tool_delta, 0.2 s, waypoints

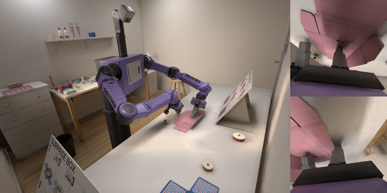R 201 531 950, 32 83 45, -75 -7 66, 0. L 289 532 890, -48 79 -38, 74 14 -66, 0. Camera 552, -3 37 93, 100 9 0

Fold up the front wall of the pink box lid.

R503495505500500500501 L504501506500501500501
